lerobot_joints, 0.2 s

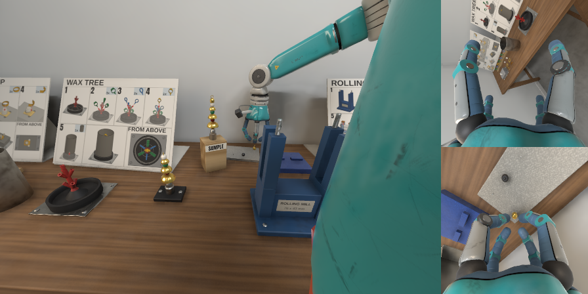R joints 30 94 -54 93 -85 63 -108, 358 -584 59, 0 0 -100, 43 -91 0, 24, tips 0 -19 123, 19 0 123, 0 18 123, -18 0 123. L joints 20 86 0 144 -99 51 -92, 387 241 323, 62 -54 -57, -78 -49 -38, 126, tips 0 73 123, 73 0 123, 0 -73 123, -73 0 123. Torso joints 444. Base. Head -53 26. Camera 132 -73 288, 55 -71 -44, -79 -61 0
{"right_j1.pos": 30.3, "right_j2.pos": 94.3, "right_j3.pos": -54.5, "right_j4.pos": 93.3, "right_j5.pos": -85.2, "right_j6.pos": 62.8, "right_j7.pos": -107.7, "right_grip.pos": 19, "right_thumb_x.pos": 0.0, "right_thumb_y.pos": -18.8, "right_thumb_z.pos": 122.9, "right_index_x.pos": 18.7, "right_index_y.pos": 0.0, "right_index_z.pos": 123.3, "right_middle_x.pos": 0.0, "right_middle_y.pos": 18.3, "right_middle_z.pos": 123.3, "right_ring_x.pos": -18.2, "right_ring_y.pos": 0.0, "right_ring_z.pos": 123.3, "left_j1.pos": 19.8, "left_j2.pos": 86.4, "left_j3.pos": 0.2, "left_j4.pos": 143.8, "left_j5.pos": -98.8, "left_j6.pos": 51.3, "left_j7.pos": -91.5, "left_grip.pos": 100, "left_thumb_x.pos": 0.0, "left_thumb_y.pos": 72.7, "left_thumb_z.pos": 123.1, "left_index_x.pos": 72.8, "left_index_y.pos": 0.0, "left_index_z.pos": 123.1, "left_middle_x.pos": 0.0, "left_middle_y.pos": -72.8, "left_middle_z.pos": 123.1, "left_ring_x.pos": -72.8, "left_ring_y.pos": 0.0, "left_ring_z.pos": 123.1, "t1.pos": 443.8, "forward.pos": 0.0, "left.pos": 0.0, "turn_left.pos": 0.0, "pan.pos": -52.6, "tilt.pos": 26.0}

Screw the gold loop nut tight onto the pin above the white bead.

{"right_j1.pos": 29.8, "right_j2.pos": 92.8, "right_j3.pos": -54.9, "right_j4.pos": 92.0, "right_j5.pos": -86.1, "right_j6.pos": 61.9, "right_j7.pos": -109.5, "right_grip.pos": 19, "right_thumb_x.pos": 0.0, "right_thumb_y.pos": -18.8, "right_thumb_z.pos": 122.9, "right_index_x.pos": 18.4, "right_index_y.pos": 0.0, "right_index_z.pos": 123.5, "right_middle_x.pos": 0.0, "right_middle_y.pos": 18.6, "right_middle_z.pos": 123.4, "right_ring_x.pos": -18.5, "right_ring_y.pos": 0.0, "right_ring_z.pos": 123.4, "left_j1.pos": 19.9, "left_j2.pos": 86.3, "left_j3.pos": 0.1, "left_j4.pos": 143.8, "left_j5.pos": -98.8, "left_j6.pos": 51.3, "left_j7.pos": -91.5, "left_grip.pos": 100, "left_thumb_x.pos": 0.0, "left_thumb_y.pos": 72.7, "left_thumb_z.pos": 123.1, "left_index_x.pos": 72.8, "left_index_y.pos": 0.0, "left_index_z.pos": 123.1, "left_middle_x.pos": 0.0, "left_middle_y.pos": -72.8, "left_middle_z.pos": 123.1, "left_ring_x.pos": -72.8, "left_ring_y.pos": 0.0, "left_ring_z.pos": 123.1, "t1.pos": 443.8, "forward.pos": 0.0, "left.pos": 0.0, "turn_left.pos": 0.0, "pan.pos": -52.6, "tilt.pos": 26.0}
